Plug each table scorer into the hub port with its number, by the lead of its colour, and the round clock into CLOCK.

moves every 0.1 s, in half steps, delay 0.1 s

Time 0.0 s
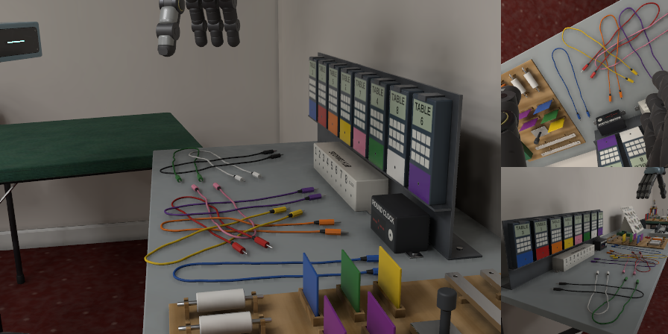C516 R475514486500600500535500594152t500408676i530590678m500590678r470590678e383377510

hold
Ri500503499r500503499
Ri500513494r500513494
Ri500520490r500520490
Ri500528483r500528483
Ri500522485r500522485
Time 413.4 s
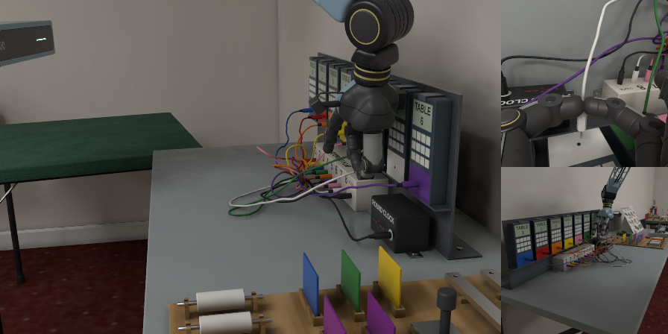C516 R544575506495595530486469594000t500487659i530593677m500508661r470592677e466444537

R520502500
R514506501
R509508504
R509508504
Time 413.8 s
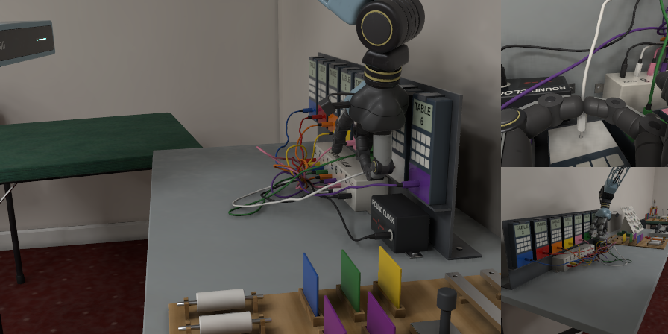C516 R548576507495595530486469594000t500487659i530593676m500508661r470594676e468448536

R509506504
R509504504t500513492i500501500m500480487r500501500
R509500504t500514490m500477484
R510496502500498498500t500516489m500475482
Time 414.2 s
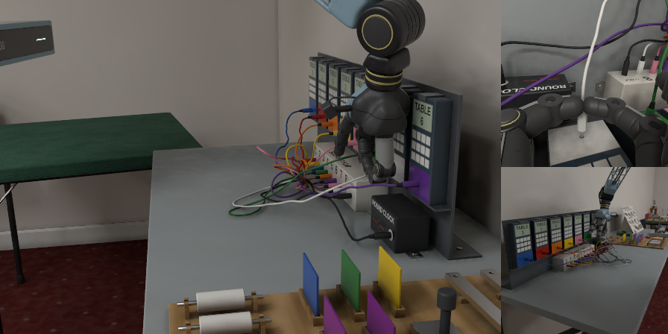C516 R549577507497595531486469594000t500487659i530594676m500508661r470594676e468449536

R510492502501498496500t500518488m500472479
R512488502501498496500t500520486m500470476
R512486501501498494500t500520485m500469474
R512486501501500494500t500521485m500468474
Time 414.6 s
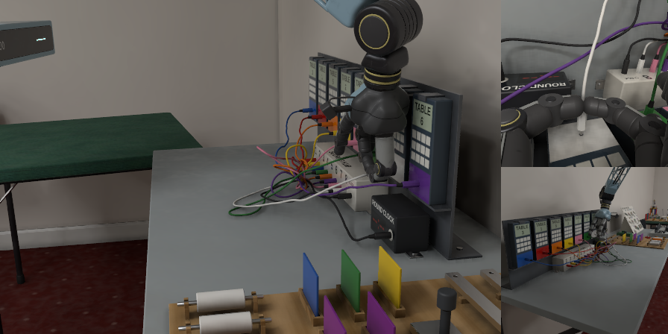C516 R550577507499595531484469594000t500488659i530595676m500508662r470595676e467448536

R512486501501500494500
hold
R510492500499500496500
hold
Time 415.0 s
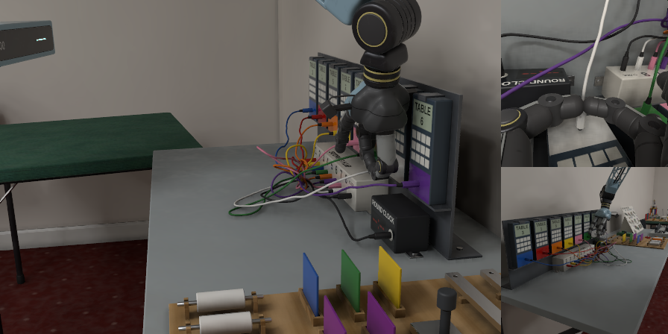C516 R550576507501595532483469593000t500487660i530595676m500508662r470595676e467446535

hold
hold
R510492500502496492500
R514490501502492488500
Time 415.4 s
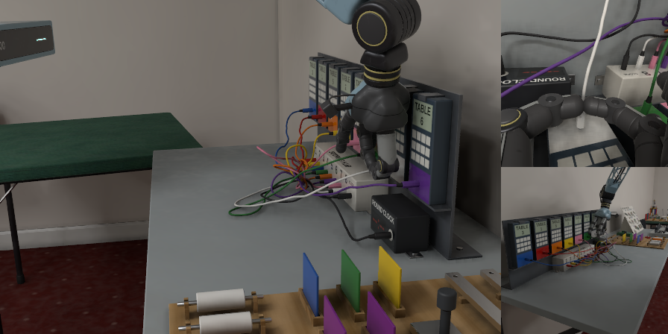C516 R551576507502595531483469594000t500487660i530595676m500508662r470595676e467446536

R520490502503492486500
R520490504502494488500
R522488505
R523488505
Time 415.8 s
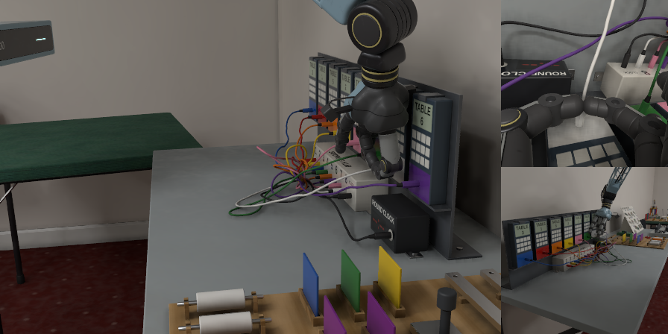C516 R552575507506594533476469592000t500487660i530595676m500507662r470595676e466445534

hold
hold
R514492503
R504496501
R500496500499498496500
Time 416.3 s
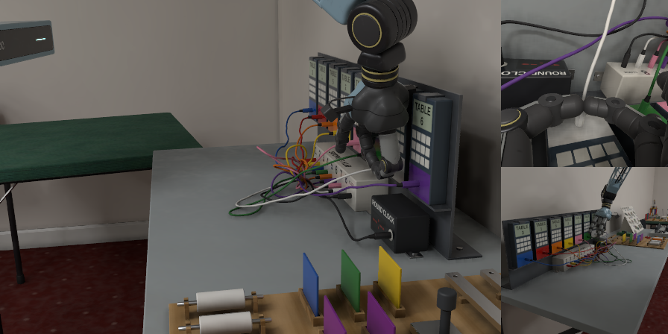C516 R552575507506594533476469592000t500487660i530595676m500507662r470595676e466444533

R500496500m500468474
Rt500515488i500508496m500477482r500508496
R502494502t500502495i500520489m500496493r500517491
Rt500493499i500520488m500509498r500522487
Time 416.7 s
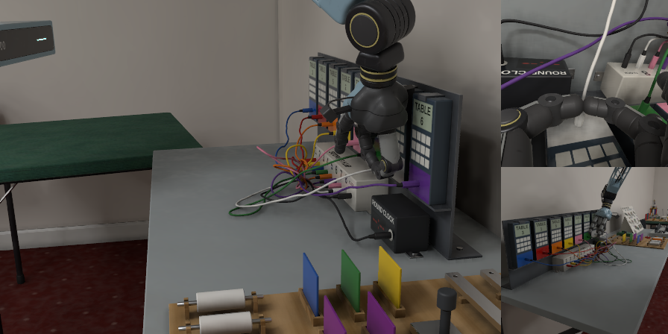C516 R552575507507594533475470592000t500487660i530596676m500507662r470596676e466443534

Rt500492499i500516489m500512499r500519487
R500492498t500492499i500514489m500513501r500514489
R498490498t500494498m500506501r500509492
R492486498t500497498
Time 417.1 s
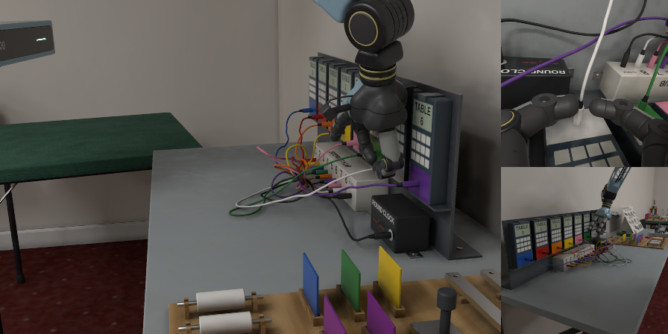C516 R552574507507594533475470592013t500480659i530618662m500517660r470620661e465443534

R486480499t500500499e491476494
R484478497t500502500
R482484496
R488492499
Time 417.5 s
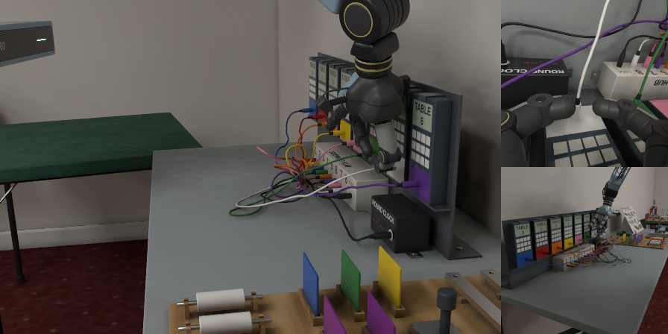C516 R549571506508594533475470592018t500478657i530624657m500519660r470624657e464438533

hold
hold
hold
R494482501t500496501m500504500
